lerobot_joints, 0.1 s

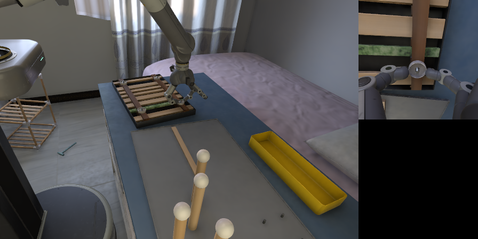R joints -19 63 -2 78 -9 42 -7, 684 205 826, 5 1 -100, 97 22 5, 31, tips 0 -30 158, 30 125 157, 0 24 160, -30 123 158. Torso joints 853. Base. Camera 406 -676 1366, 25 78 -57, 96 -25 7
{"j1.pos": -19.4, "j2.pos": 62.7, "j3.pos": -1.8, "j4.pos": 77.8, "j5.pos": -8.7, "j6.pos": 42.5, "j7.pos": -7.1, "grip.pos": 20, "thumb_x.pos": 0.0, "thumb_y.pos": -30.1, "thumb_z.pos": 158.0, "index_x.pos": 30.3, "index_y.pos": 124.6, "index_z.pos": 156.8, "middle_x.pos": 0.0, "middle_y.pos": 24.3, "middle_z.pos": 160.0, "ring_x.pos": -30.3, "ring_y.pos": 123.3, "ring_z.pos": 158.3, "t1.pos": 852.7, "forward.pos": 0.0, "left.pos": 0.0, "turn_left.pos": 0.0}

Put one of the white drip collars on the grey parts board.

{"j1.pos": -19.4, "j2.pos": 62.8, "j3.pos": -1.8, "j4.pos": 77.8, "j5.pos": -8.7, "j6.pos": 42.5, "j7.pos": -7.1, "grip.pos": 20, "thumb_x.pos": 0.0, "thumb_y.pos": -28.0, "thumb_z.pos": 157.5, "index_x.pos": 30.3, "index_y.pos": 123.0, "index_z.pos": 158.4, "middle_x.pos": 0.0, "middle_y.pos": 23.8, "middle_z.pos": 160.0, "ring_x.pos": -30.3, "ring_y.pos": 124.0, "ring_z.pos": 158.0, "t1.pos": 852.7, "forward.pos": 0.1, "left.pos": 0.0, "turn_left.pos": 0.0}
